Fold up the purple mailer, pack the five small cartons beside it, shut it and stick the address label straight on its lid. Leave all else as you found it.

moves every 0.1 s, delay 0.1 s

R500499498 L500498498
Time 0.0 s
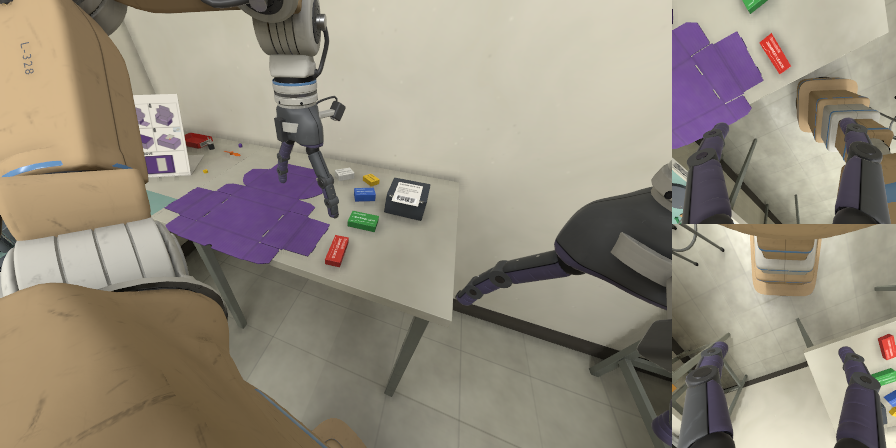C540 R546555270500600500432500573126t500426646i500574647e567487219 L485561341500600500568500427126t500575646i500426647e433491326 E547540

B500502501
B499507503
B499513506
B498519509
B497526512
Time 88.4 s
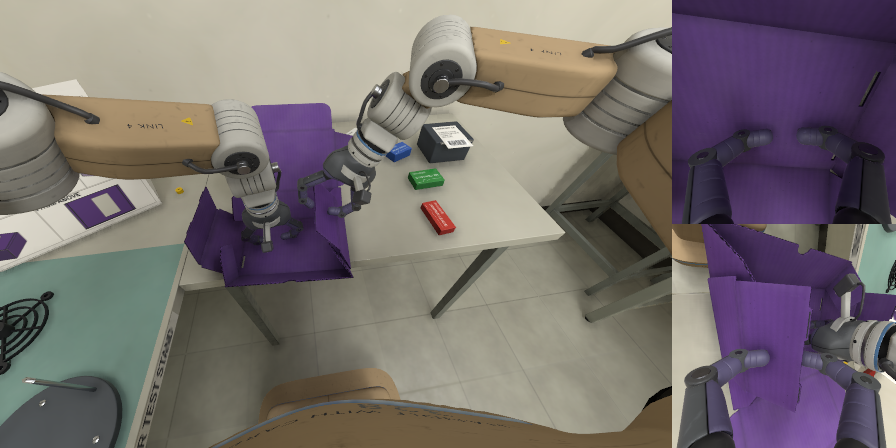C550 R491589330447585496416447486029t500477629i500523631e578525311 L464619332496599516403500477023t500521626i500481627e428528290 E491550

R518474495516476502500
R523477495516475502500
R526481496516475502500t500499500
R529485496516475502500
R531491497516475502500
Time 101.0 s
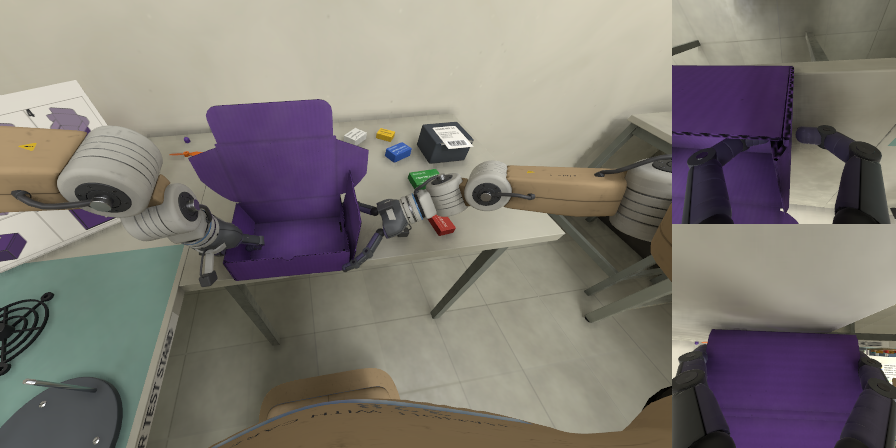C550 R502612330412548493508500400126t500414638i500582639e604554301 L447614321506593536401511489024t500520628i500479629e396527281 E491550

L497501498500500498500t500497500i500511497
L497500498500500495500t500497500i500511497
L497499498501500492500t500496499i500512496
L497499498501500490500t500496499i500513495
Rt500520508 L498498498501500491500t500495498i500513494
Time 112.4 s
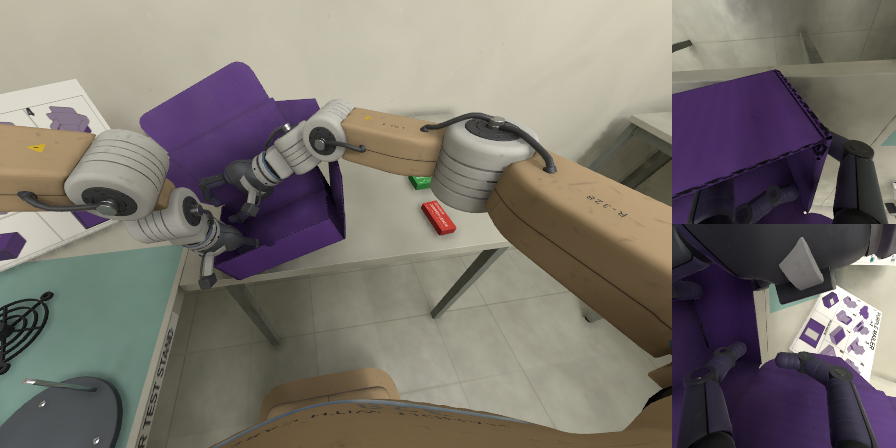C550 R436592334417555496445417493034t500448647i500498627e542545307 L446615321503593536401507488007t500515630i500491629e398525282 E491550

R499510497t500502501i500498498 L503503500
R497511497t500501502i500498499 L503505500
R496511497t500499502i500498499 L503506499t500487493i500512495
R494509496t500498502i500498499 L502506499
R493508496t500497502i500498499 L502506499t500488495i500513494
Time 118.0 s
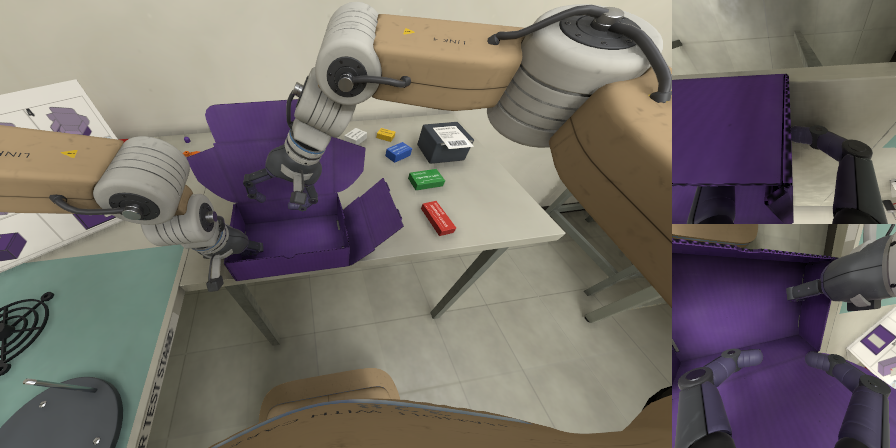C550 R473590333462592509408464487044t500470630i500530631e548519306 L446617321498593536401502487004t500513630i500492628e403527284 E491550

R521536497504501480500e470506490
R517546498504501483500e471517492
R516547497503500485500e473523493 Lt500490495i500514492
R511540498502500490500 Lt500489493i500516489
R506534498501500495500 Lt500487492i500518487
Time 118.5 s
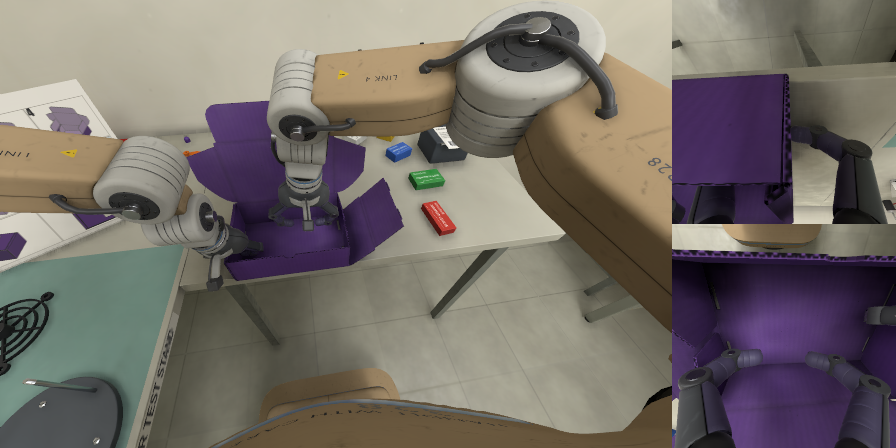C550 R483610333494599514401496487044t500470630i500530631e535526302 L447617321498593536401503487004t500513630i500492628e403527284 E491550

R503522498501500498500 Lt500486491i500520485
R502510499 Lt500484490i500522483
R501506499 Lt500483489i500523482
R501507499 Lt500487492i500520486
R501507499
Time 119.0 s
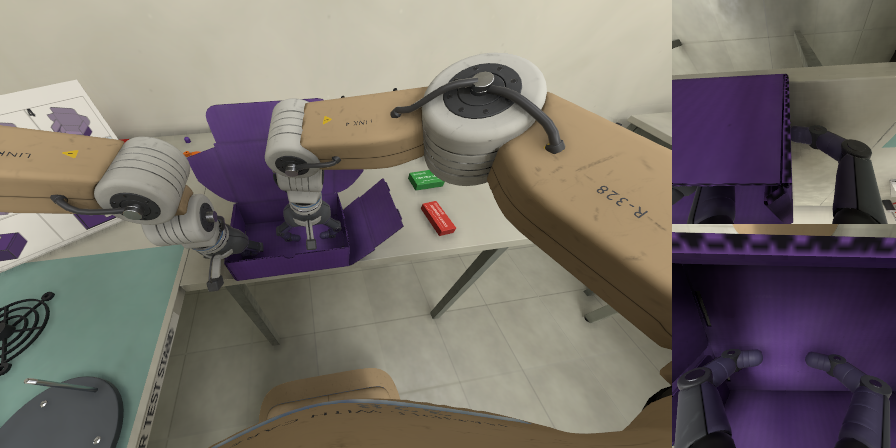C550 R484619333497599516401499487044t500470629i500530629e533531302 L446618321498593536401502487004t500513630i500492628e403527285 E491550

Lt500485490i500522483
Ri500499503 Lt500484489i500523481
Rt500500503
Lt500487492i500519486
Rt500500504i500500504 Lt500496498i500507496
Lt500501500i500499500
Lt500503500i500497500
Ri500500504 Lt500505500i500495501
Lt500506500i500492502
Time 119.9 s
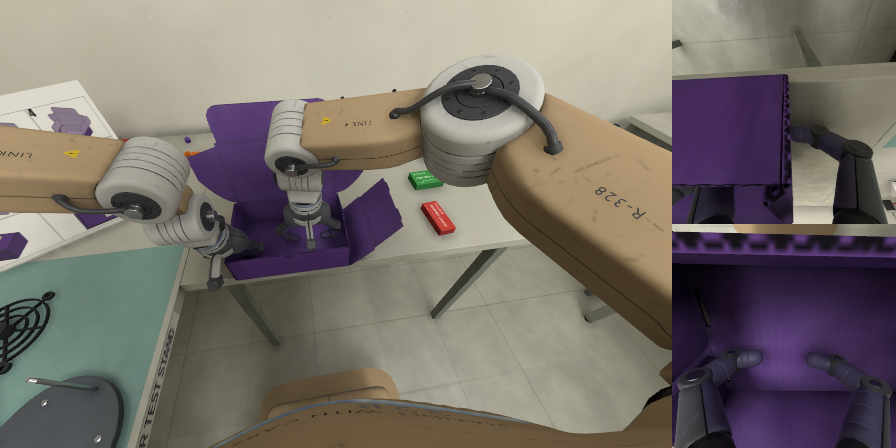C550 R484619333497599516401499487044t500470629i500530630e533531303 L446618322498593536401502487009t500515630i500490628e403527285 E491550

Rt500499504 Lt500503500i500492502
Ri500500504 Li500493502
Lt500499500i500495502
Ri500500504
L500498500i500499501
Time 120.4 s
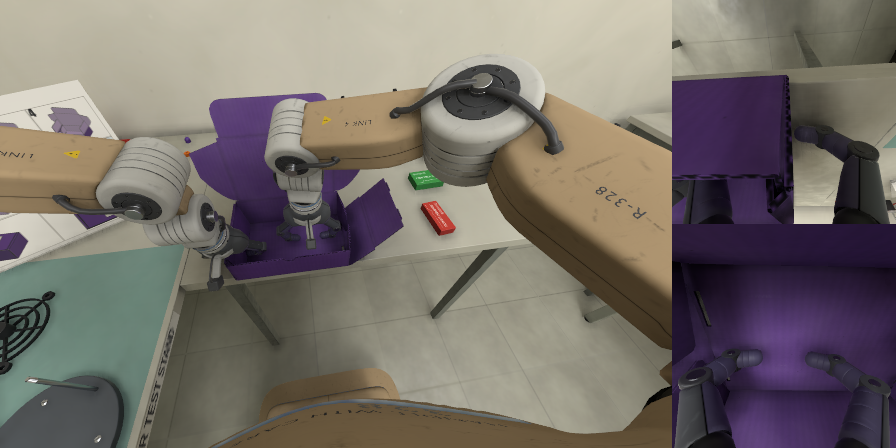C550 R484618333497599516401499487044t500470630i500530630e533531303 L446618322498593536401502487023t500519630i500479631e403527285 E491550

L500494502504499501500i500501500
L499489504509498503500i500502500
L499488505511499503500i500503499
Rt500500504i500501504 L499490505511499503500i500504499
L499493505511499502500i500504499
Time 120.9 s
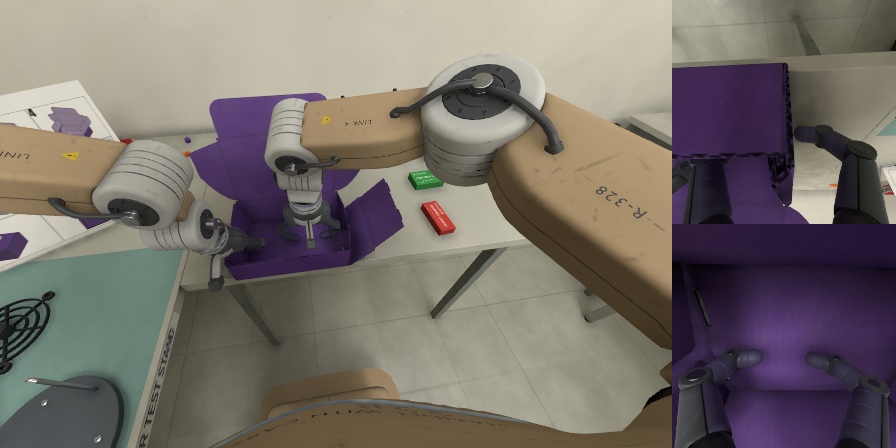C550 R484618333497599516401499487044t500469630i500530630e533531303 L446614324494588547401501486023t500518630i500479632e405525286 E491550

L500495505511500502500i500504499e509499503
L500496505511500502500i500504499e510499503
L499496505511500502500t500496500i500502499e514497504
Rt500499503i500501503 L500498502507500501500i500501499
L500500500t500496499i500500499
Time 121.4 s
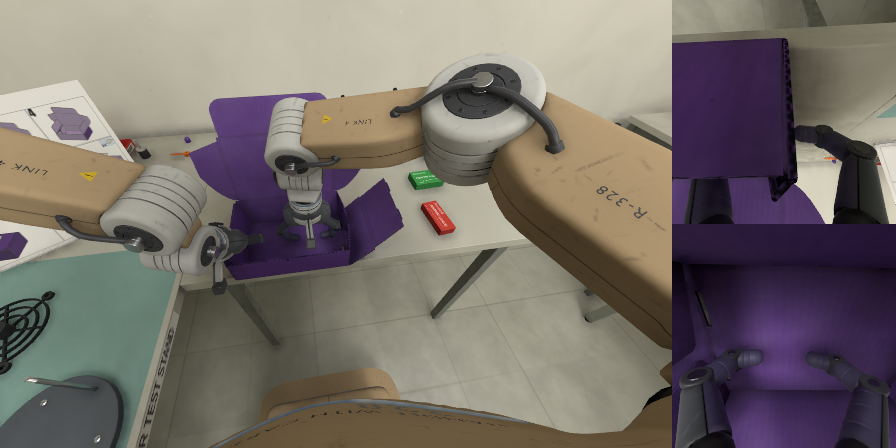C550 R484618333497599516401499487044t500470630i500530631e533530303 L445611327491577563401500486018t500516630i500481631e410524287 E491550

Lt500497500
Lt500497500
Rt500498503 Lt500497500
Lt500501499i500502499
Lt500500498i500506498
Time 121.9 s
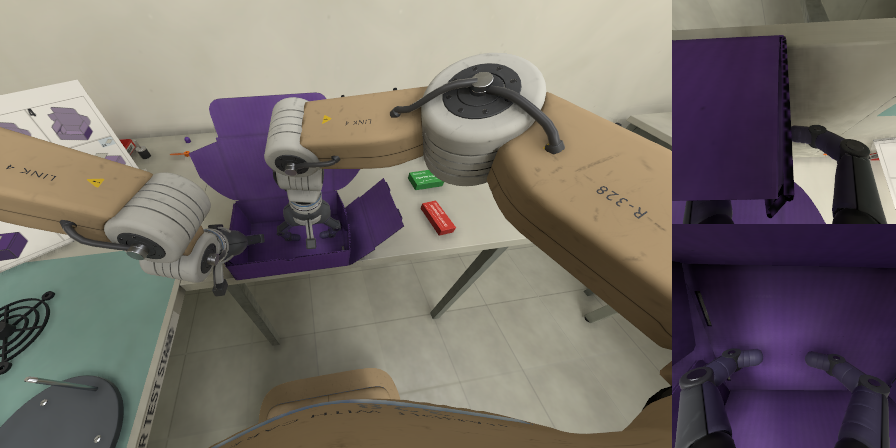C550 R484618333497599516401499487044t500470630i500530631e533530303 L445612327491577564401501485015t500512630i500480630e410524287 E491550

Lt500497497i500510496
Lt500495497i500510495
Li500509496
L501499499t500495498
Ri500502503
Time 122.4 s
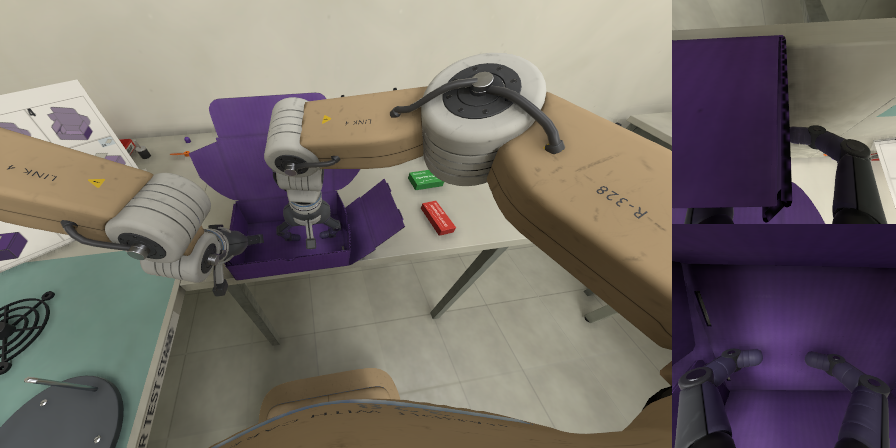C550 R484618333497599516401499487044t500470630i500530631e533530303 L445612327491577564401501485008t500511628i500486629e410525287 E491550

Lt500495498i500507497
hold
L501500499t500495498
L501503500i500507497
L501505500t500495498
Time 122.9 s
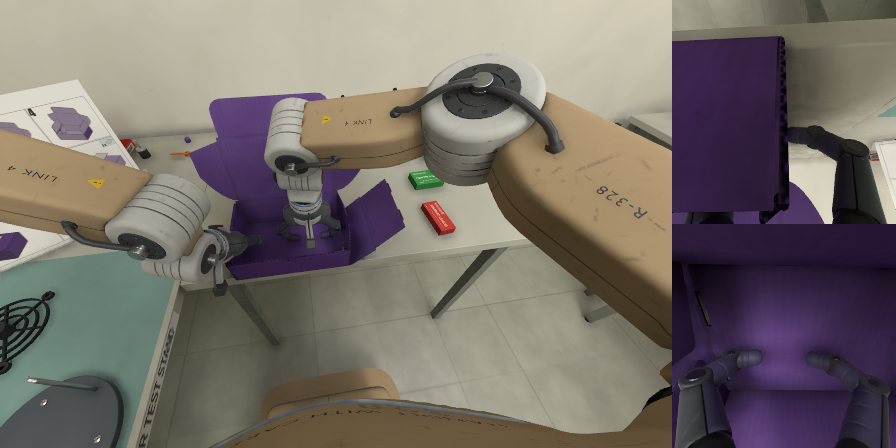C550 R484618333497599516401499487044t500470630i500530630e533530303 L445613327491577564401501485006t500510628i500487629e410525287 E491550

L501506500
L501506499
hold
Ri500503503
hold
Lt500495498i500506498
Rt500498504 L501504500t500493497i500508497
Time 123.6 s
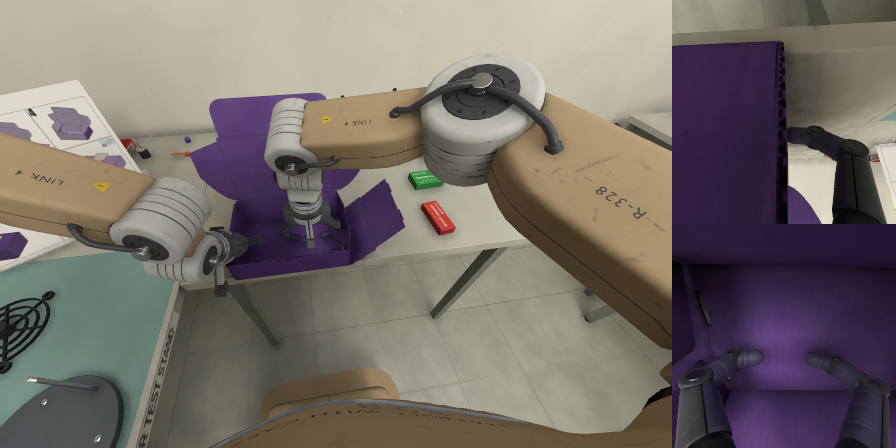C550 R484618333497599516401499487044t500470630i500530630e533531303 L445614328491577564401501485005t500510628i500488628e410526288 E491550

L501507500
L502508500
R501508499 L502509500
L502510500i500509496
L501512500
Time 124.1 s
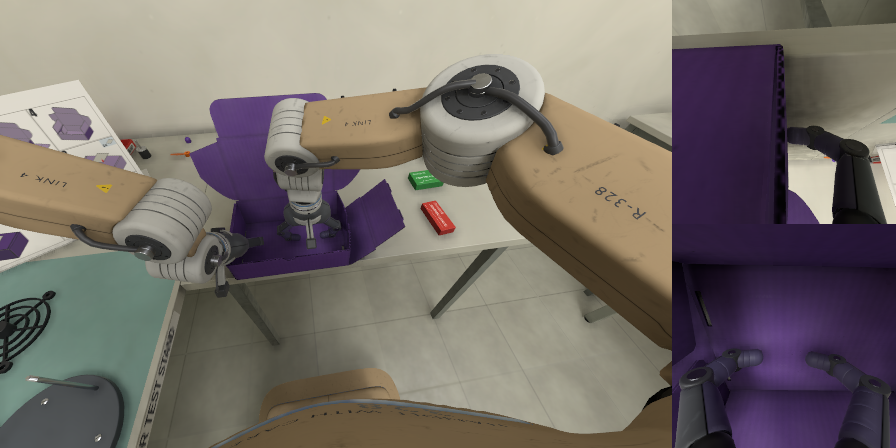C550 R484618334497599516401499487044t500470630i500530630e533531303 L445615328492577563401501486005t500509628i500488628e409528288 E491550

Rt500497504 L501514500
L501515501501499501500
L501515501
R501500501500500500500 L501500501500500500500
L501499500502500501500
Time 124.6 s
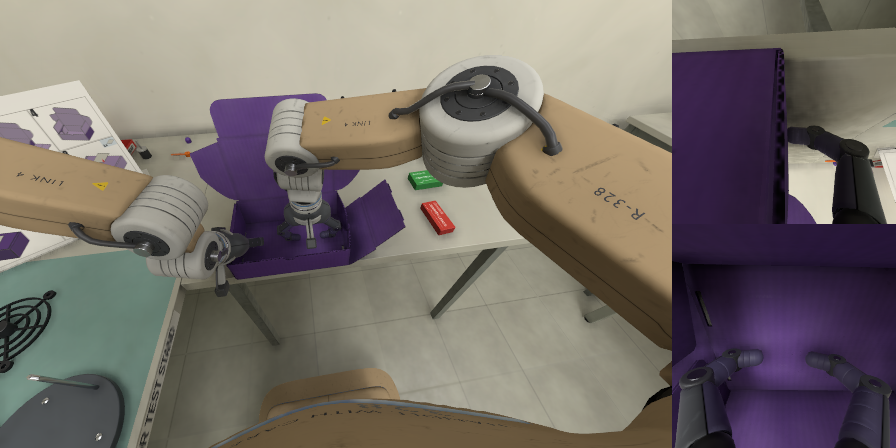C550 R484618334497599516401499487044t500470631i500530631e532530303 L445615328493580560401502486005t500510629i500489628e407527287 E491550

Rt500496503 L501500501504499502500
R501501498i500502502 L501500498i500510496
Rt500496502
hold
Rt500497501i500502501
R502503498 L501501498503499502500t500488493i500518490
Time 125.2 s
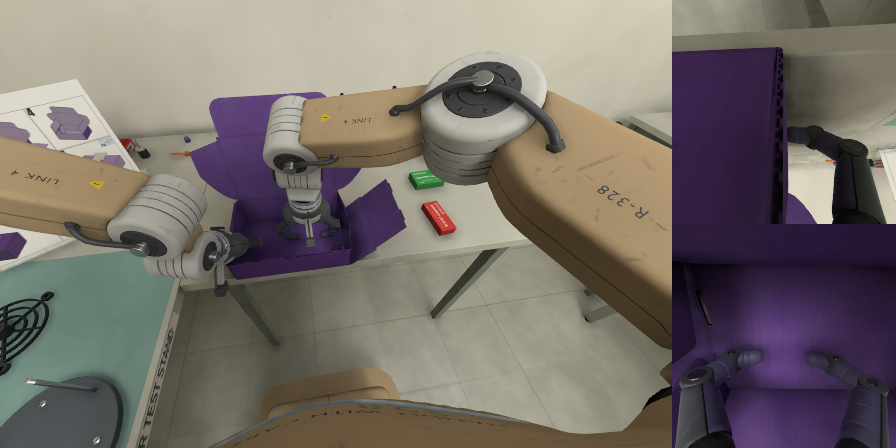C550 R484618333497599516401499487044t500469631i500530632e533530302 L445615327493578562401502486004t500509629i500488629e408527287 E491550

R502506498 Lt500485490i500522485
R502508498t500497501i500503501 L501501498503499501500t500485489i500523484
R502510498t500497501i500503501 L501502499505499502500t500484489i500524483
R502510498 L501503499507499503500
L501504500508499503500
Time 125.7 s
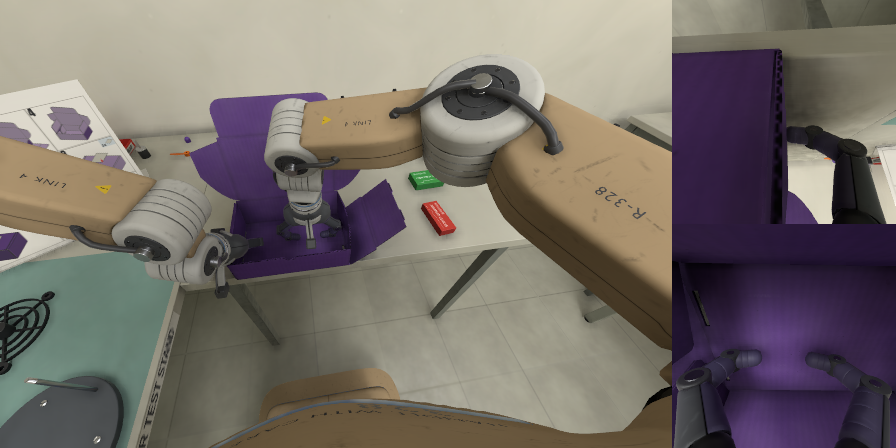C550 R484619334497599516401499487045t500469629i500530629e533531302 L445615327492576564401501486004t500508629i500488629e410528287 E491550

Rt500498503 L501505500509499503500
Rt500498504i500502504 L501506501510498503500e526510508
L500507501511497504500e534509509
L500508501512497505500e540512510
R501509498t500499505i500503505 L499509502513498506500e542515511
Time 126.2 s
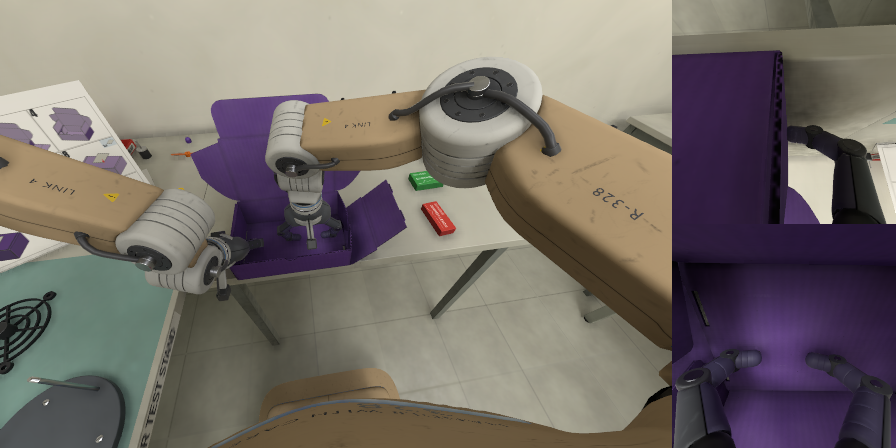C550 R485619334498599516401500487045t500468629i500530629e533531303 L446615327493573568401504485004t500509631i500489630e413527288 E491550

L498510503513499508500e546517511
L497511505512500511500
Ri500504505
Rt500499505
hold
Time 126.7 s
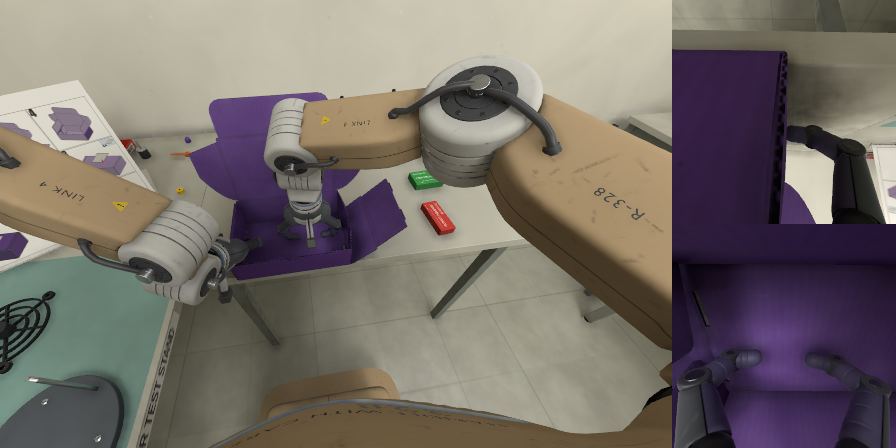C550 R484618334498599516401500487044t500469629i500530629e532531303 L445614327493570571402507483004t500509631i500488631e416525289 E491550

Rt500500505i500504505
Ri500504506
hold
Rt500500505 L499509504506501511500t500486489i500521485
R500510498 L500503503502501510500t500488490i500518487
R500509499i500505505 L500500503500503511500t500489491i500515489
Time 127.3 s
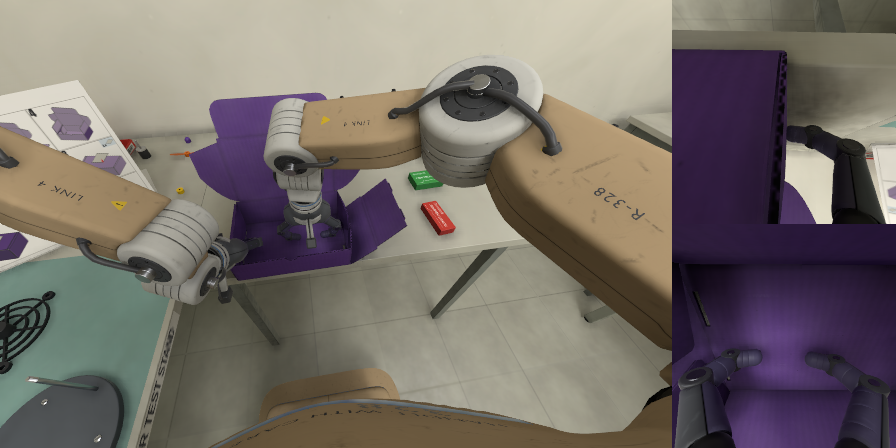C550 R485618334498599516401500487044t500469630i500529630e532531303 L445614327493572569402506483004t500509631i500489631e415524289 E491550

R501509499 L500499504499503511500t500490492i500513490
L500498504498502508500t500491493i500512491
R500509498 L501497504496503507500t500492494i500512492
L501497504495504507500i500511493
Ri500505504 L501497503494505507500t500493494
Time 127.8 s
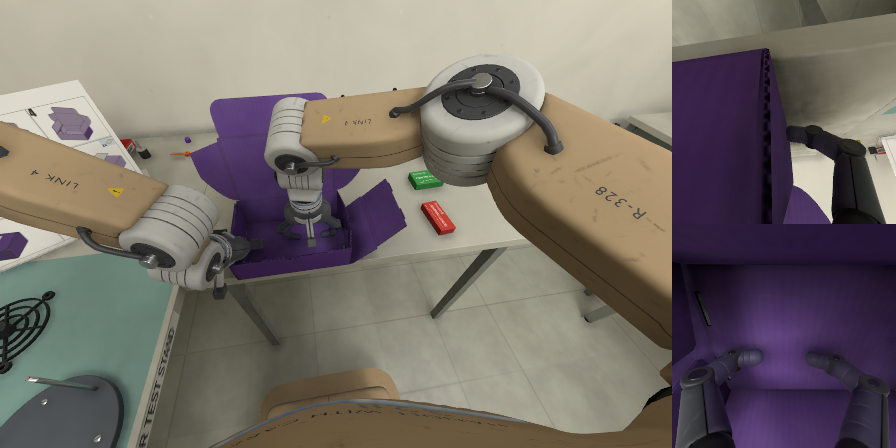C550 R485618334498599516401500487044t500470631i500530631e533530303 L445614328490577563401493493005t500509631i500488630e415522288 E491550

L501497502495504505500t500493495
Rt500499503 L501497502
Li500510494
Rt500498503
hold
hold
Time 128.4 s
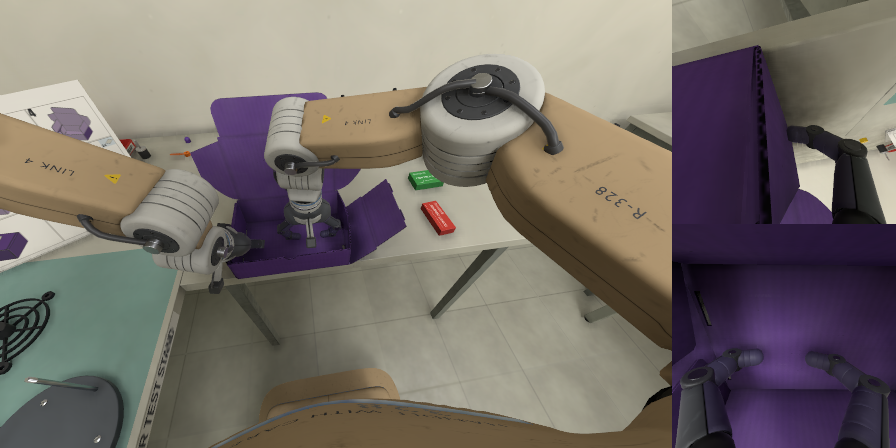C550 R484618334497599516401499488044t500470631i500530631e533531303 L445614328488579560401487497005t500510630i500488630e415522288 E491550

Ri500505503 L501499499500500500500
hold
Rt500498502
R500509497
L501499499500500500500
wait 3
Lt500493496i500509495
Lt500497498i500504498
Lt500501500i500499500
Lt500503500i500497500
Lt500504500i500496500
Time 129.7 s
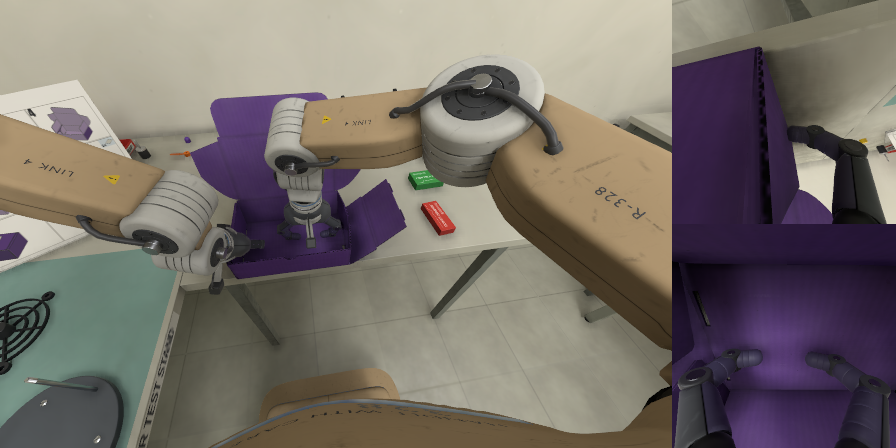C550 R484618334497599516401499488044t500469630i500530630e533531302 L445615328489579560401488497007t500511631i500487630e414522288 E491550

Li500497500
Li500498500
Rt500498504
hold
L500497501
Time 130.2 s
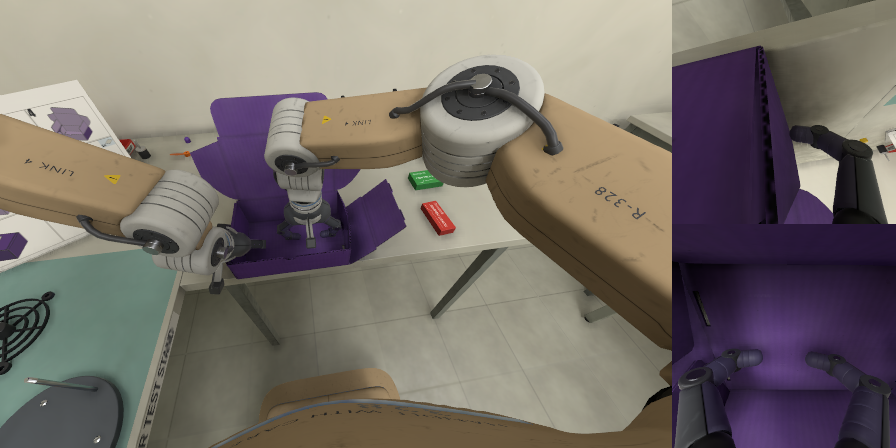C550 R484618334497599516401499488044t500470630i500530630e532531302 L445614328489580560401488497015t500514631i500483631e414522288 E491550

Ri500505504 L500496504500501501500
L500495506500502501500
L500495505t500497500
L500497502t500495500
L500500500
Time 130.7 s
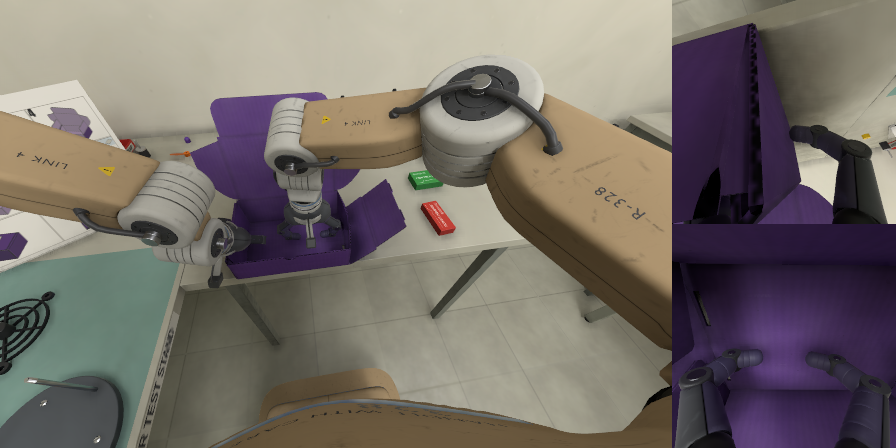C550 R484618334497599516401499488044t500470630i500530630e532531302 L445613330489580560401487499014t500512631i500482631e413521287 E491550

Lt500499498i500505498
Lt500497496i500509495
Rt500497504 Lt500494495i500513493
Li500511495
Ri500505505 Lt500493497
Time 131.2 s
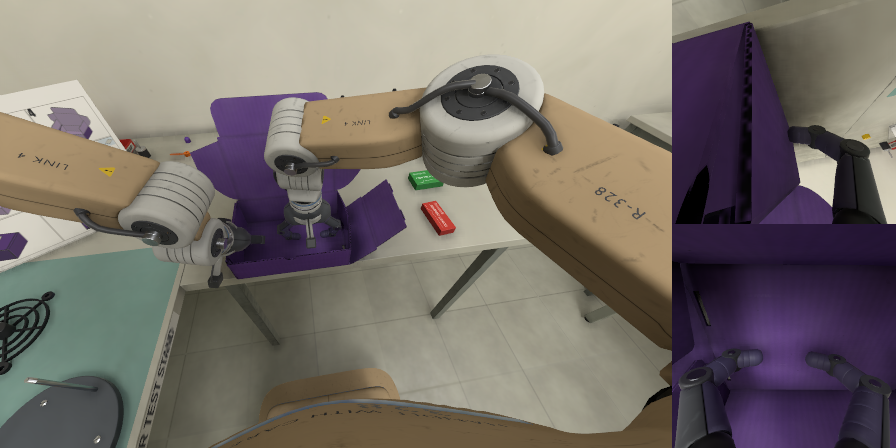C550 R484618334497599516401499488044t500470630i500530630e532531302 L445613330489579560401487499007t500511629i500488628e413521287 E491550

Li500507497
L501499499t500493496i500508497
L501502500t500492496
L501505500i500509496
Ri500506504 L501507499
L501509499
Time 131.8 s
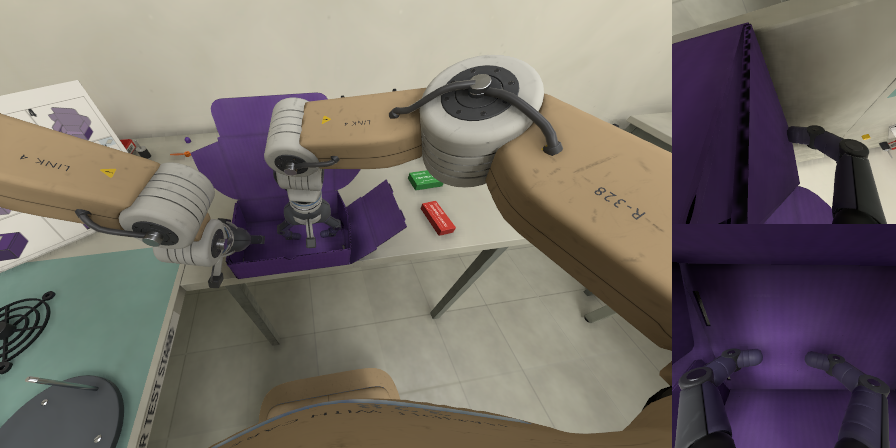C550 R484618334497599516401499488044t500469630i500530631e532531303 L445614331489579560401487499006t500510629i500488629e413522288 E491550

L501510499
L501509499
Rt500497503 L501509499
L501510499
L501511499
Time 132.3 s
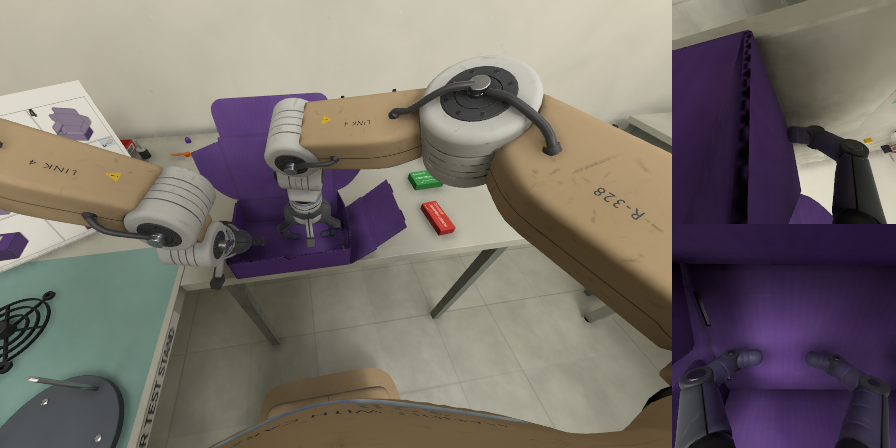C550 R484618335497599516401499488044t500469630i500530631e532531303 L444616331489580559401488499006t500510629i500488629e412524288 E491550

Ri500506504 L501511499
L501512499
hold
L501512500
L501512500
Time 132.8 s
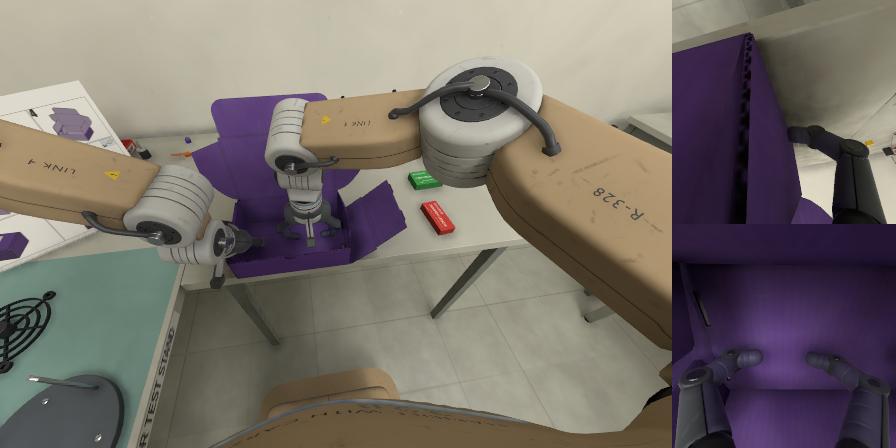C550 R484618335497599516401499488044t500469630i500530631e532531303 L444616331490581558401488499006t500510629i500488629e412524288 E491550

hold
hold
L501512500
L501513500503500501500
Ri500507503 L501513500505500501500
L501512501505500502500
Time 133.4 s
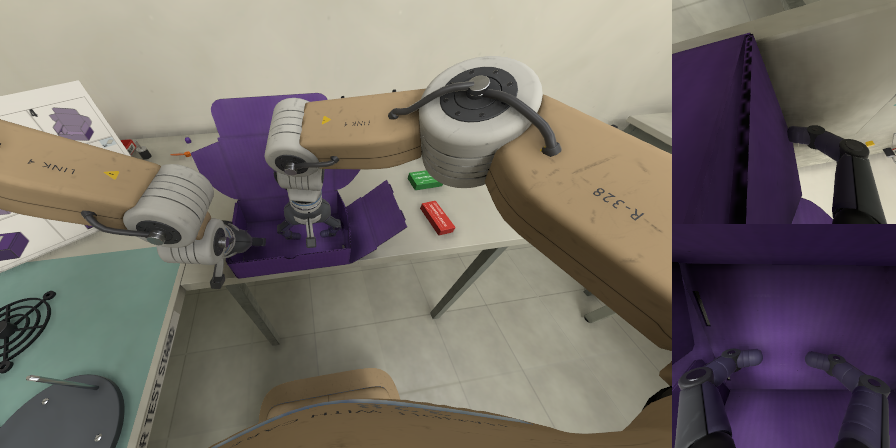C550 R484618335497599516401499488044t500469630i500530631e532531303 L445616331490581558401488499006t500511629i500488629e411524288 E491550

L501513501506500502500
L501512501507500502500
Ri500506504 L501512502508500502500
L500512502509500503500
L500513502509500503500
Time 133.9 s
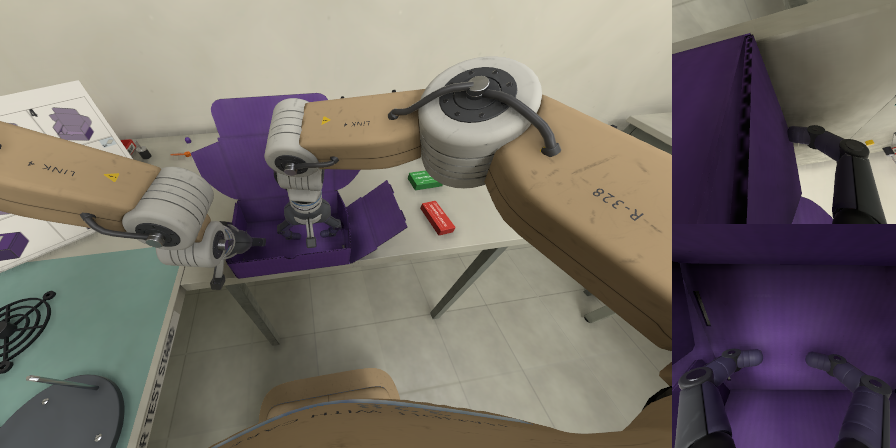C550 R484618335497599516401499488044t500470630i500530630e532531303 L445616331490579560401489499006t500511630i500488629e412524288 E491550

hold
L500513502
L500512502
Ri500506505
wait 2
L500513502t500489493i500514492
Rt500497504 Lt500483488i500521485
Li500522484
hold
L500513502509500503500
L500513502510500503500
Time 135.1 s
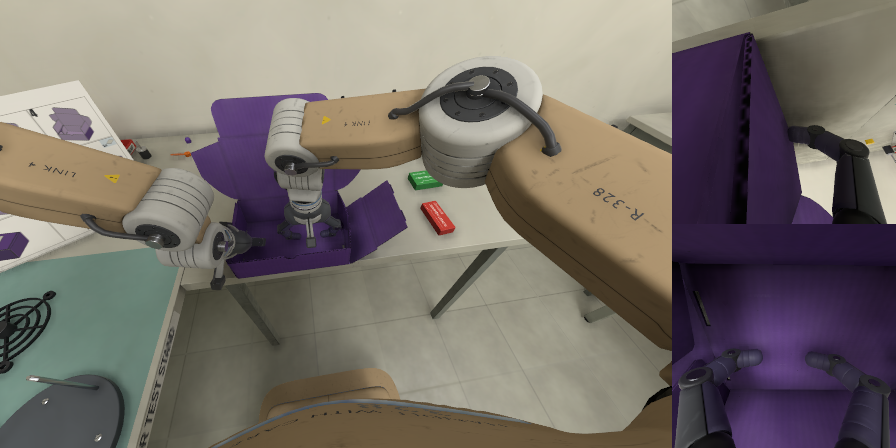C550 R484618335497599516401499488044t500470630i500530630e532531303 L445616331491579560401488500006t500511630i500489629e412524288 E491550

L500513503511500503500
hold
L500513503512499504500
L500512504513499504500
Ri500507505 L500513504
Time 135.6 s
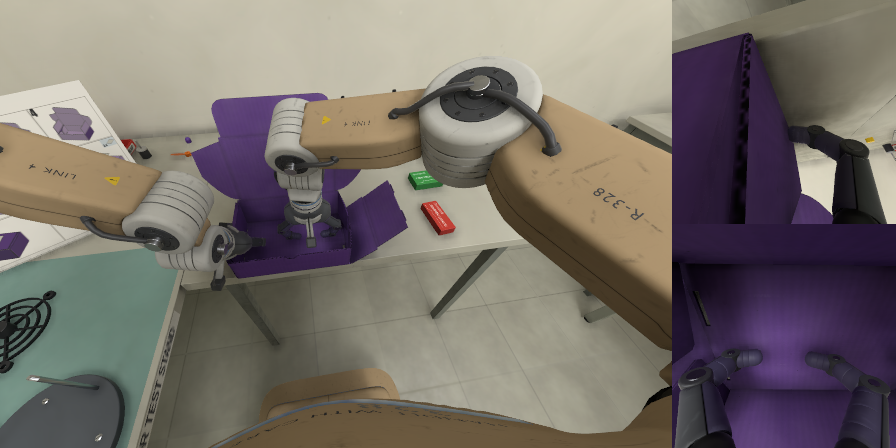C550 R485618335497599516401499488044t500469630i500530630e533531303 L445616331492578562401489500006t500511630i500489629e412525288 E491550

hold
L499514503
hold
Ri500508504
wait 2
L498514503
L497514503
Ri500508504 L496514503511498505500
L495514503
L494515503
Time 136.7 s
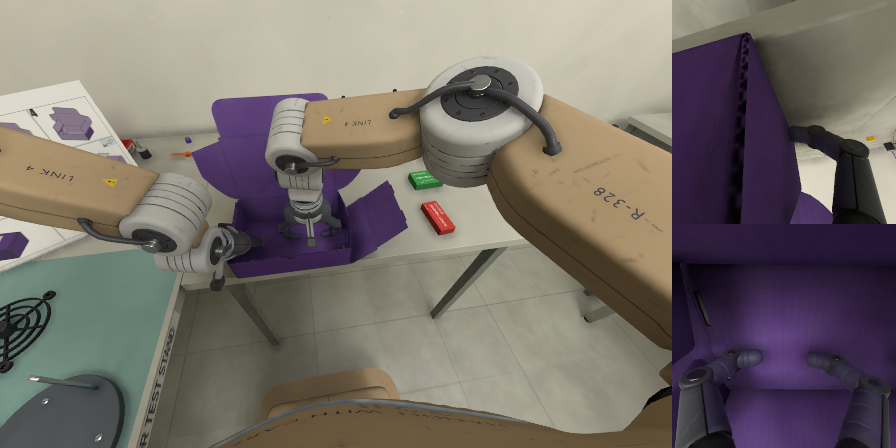C550 R485618335497599516401499488044t500470630i500530631e533531303 L445616331492577563401489501006t500511631i500489629e411525288 E491550

hold
L495516503
L495517503
hold
L494518503
hold
Rt500496503
L494518503
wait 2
L495519503t500481485i500524481
Li500525481
L496520502t500480485
L496520502511497504500
L497521501
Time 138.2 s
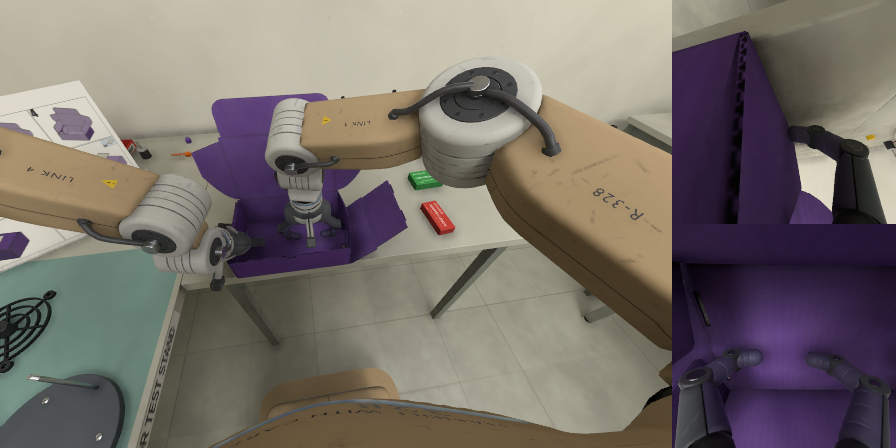C550 R484618335497599517401499488044t500469630i500530630e532531303 L445616332492576564401489501006t500511631i500489629e411525288 E491550

hold
hold
hold
hold
L494521500506497505500t500482486i500521484
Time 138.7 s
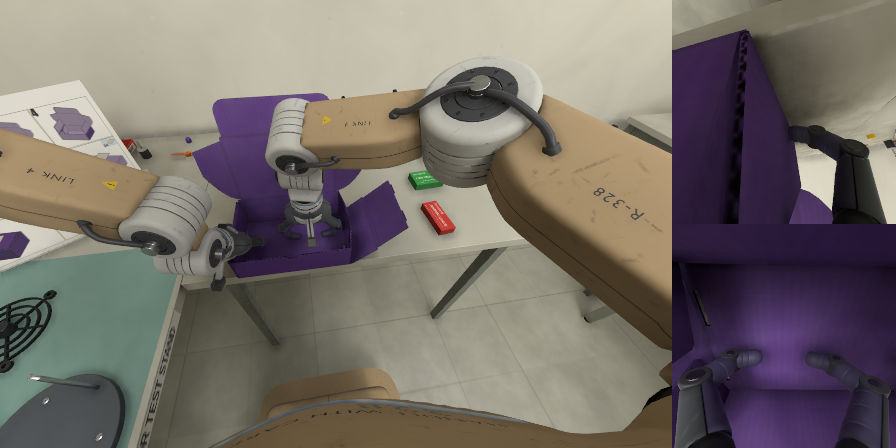C550 R485618335498599516401500488045t500469630i500530630e533531303 L446615332493575565401490501005t500511631i500489629e411525288 E491550

L492520499503497505500t500484488i500519486e509523505
Rt500498503 L491518498501497504500t500485489i500517488e503521505
R499505498499499501500t500494506i500515509 L491516499501498503500t500487491i500516489e500518502
R496490498499499504500t500486514i500526517 L492515499501499504500t500488492i500516490e504515503
R492472499498499507500t500479517i500526517 Lt500490493i500516491
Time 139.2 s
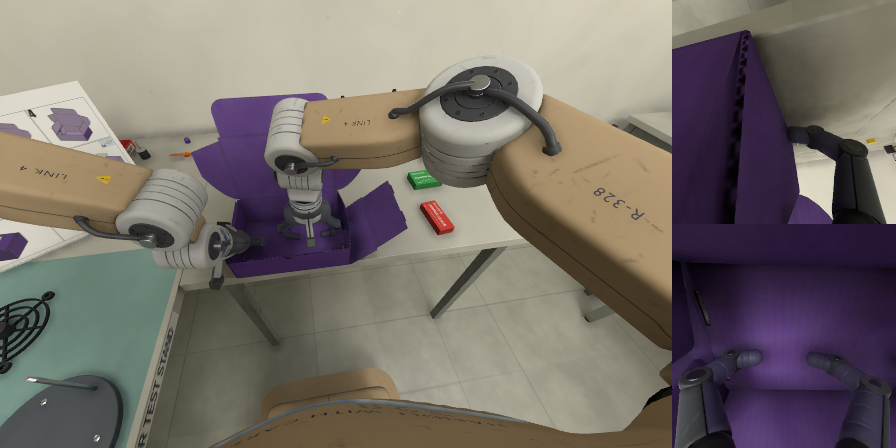C550 R484618334496599516401498487049t500468632i500533634e533530304 L444616331491579561401490500006t500509629i500486629e408527288 E491550

R490460502498499508500t500485511i500515510 Li500516492
R489454504498499509500t500496503i500493501 L493514499503499502500t500491494
R487454504498499509500t500505499i500488498
R484457505497499510500t500506497i500490497
R473467503498497513500i500495498 Lt500492494i500516492
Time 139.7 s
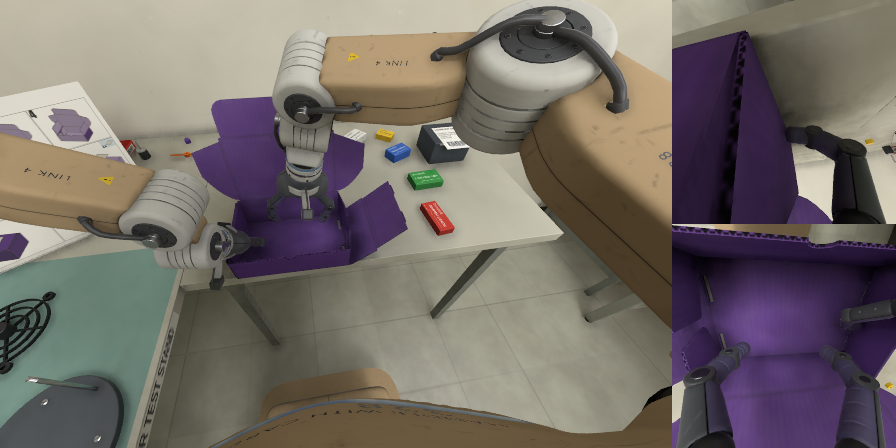C550 R478597336480597512403482486075t500454646i500546646e539519304 L444617331491579561401489499006t500508629i500486629e408527287 E491550

R462477501498495516500t500501499
R457482499498494518500
R457483499499494519500
R458485499499494519500
R458488499499494519500
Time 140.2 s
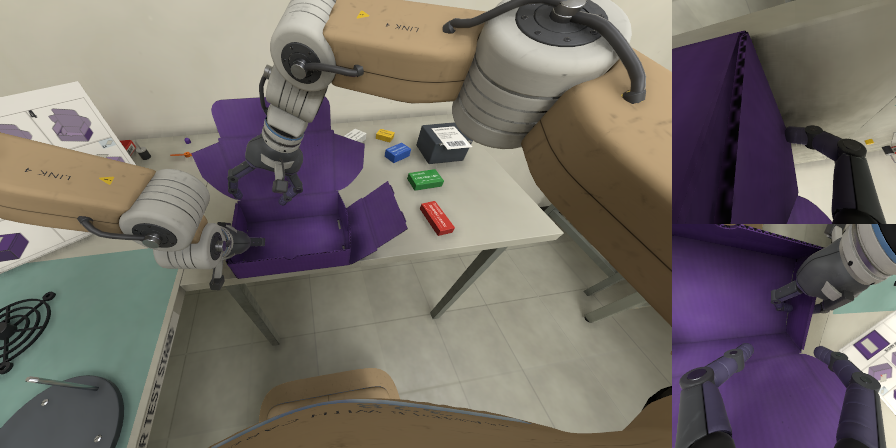C550 R457585336451587505414453478070t500456645i500543645e538522304 L444617331491579561401489499006t500508629i500486629e408527287 E491550

R459496498500494517500
R461505497502495514500
R466509497502496511500
R475509497502497508500
R486506497
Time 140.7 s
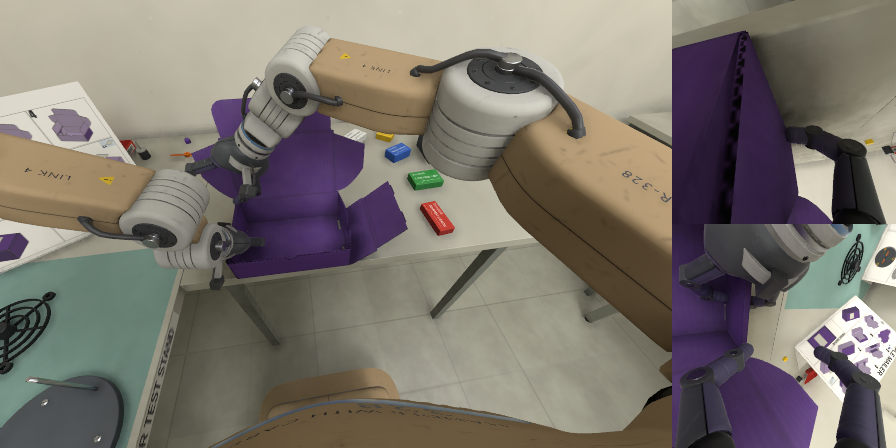C550 R437585335430572500431434470070t500456645i500543645e531531302 L444617331491579561401489499006t500508629i500486629e408527287 E491550

R495502498
hold
hold
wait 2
R498500500
R498501500
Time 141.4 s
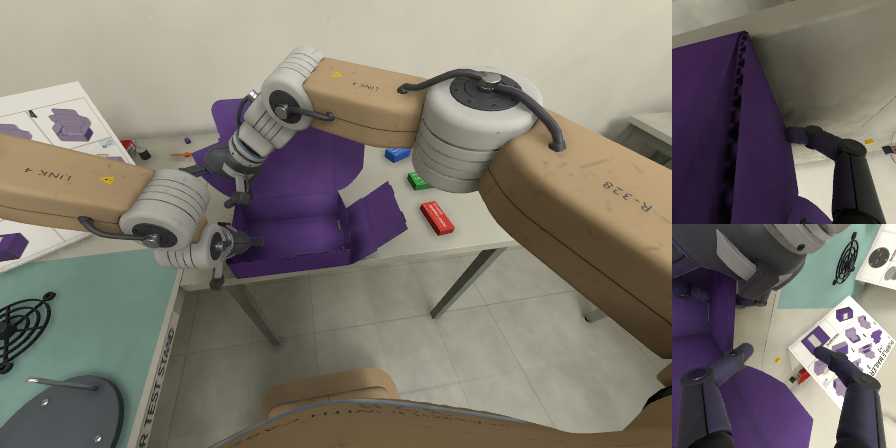C550 R435586334429570500433432469070t500456645i500543645e531532302 L444617331491579561401489499006t500508629i500486629e408527287 E491550

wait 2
R499499499
hold
R499501499t500504495i500496496
R500504500t500505500i500492500
R500506500t500502498i500497495
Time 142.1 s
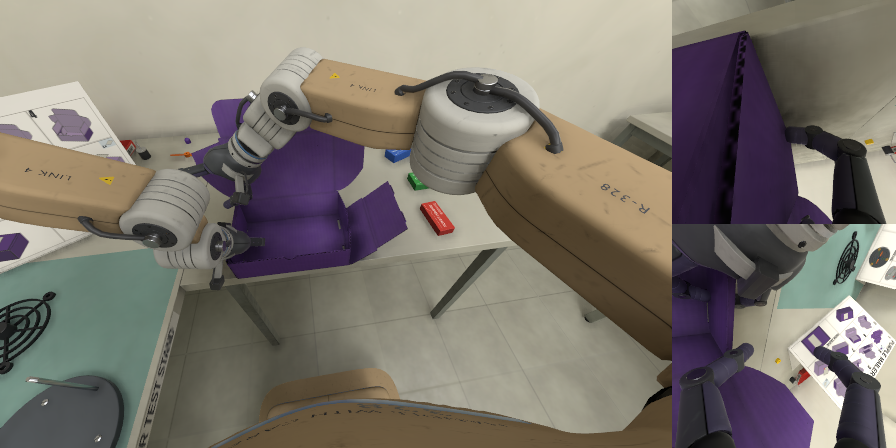C550 R435586334429570500433432469065t500459642i500540643e530533302 L444617331491579561401489499006t500508629i500486629e408527287 E491550

R500507500t500502500i500497500
R501507500t500508498i500490498
R501507500t500501498i500501500
R500505500t500503500i500494498
Rt500495499i500506498
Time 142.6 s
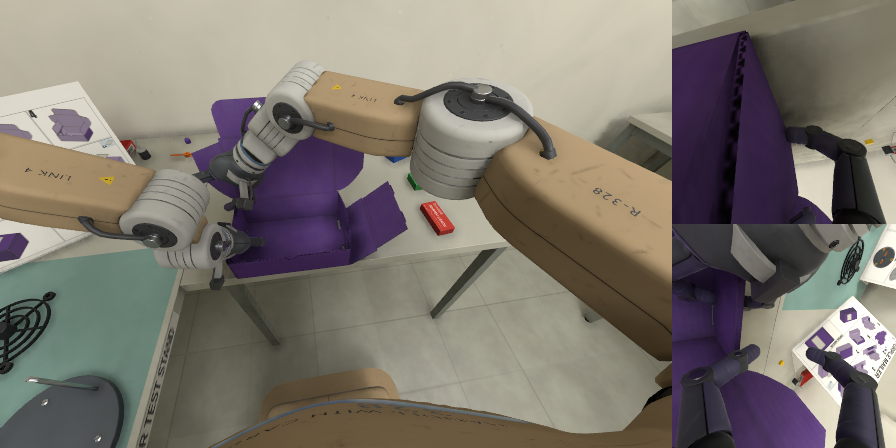C550 R435590335429570500433432469053t500464641i500534642e531535302 L444617331491579561401489499006t500508629i500486629e408527287 E491550

Rt500499500i500500499
Rt500506498i500493498
Rt500499500i500501500
Rt500497499i500502494
R498500499t500499494i500504495
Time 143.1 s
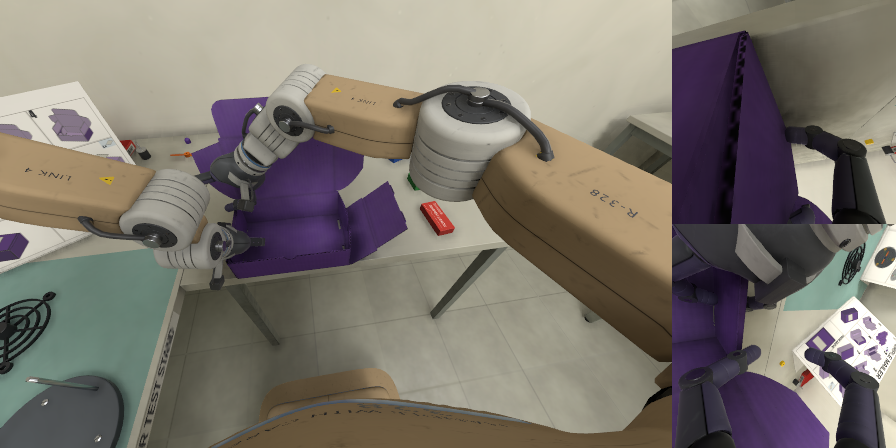C550 R435591335429570500433432469051t500464640i500532640e531535302 L444617331491579561401489499006t500508629i500486629e408527287 E491550

Rt500508497i500492498
Rt500500499i500501499
R499501499t500501499i500499499
R499504499t500505500i500490495
R499506499t500497501i500503500
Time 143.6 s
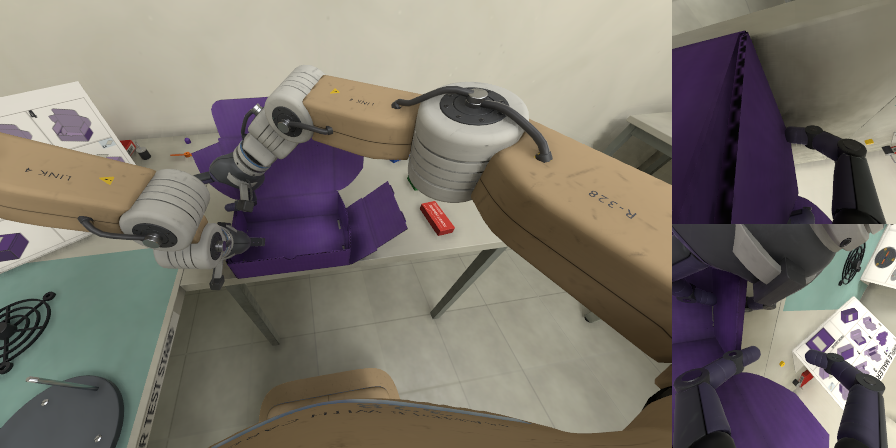C550 R435591335429570500433432469049t500466636i500531635e530536302 L444617331491579561401489499006t500508629i500486629e408527287 E491550

R499507499t500498499i500503500
R500506499t500496497i500508501
R500507499
R499508499t500493499
R498510499t500491501
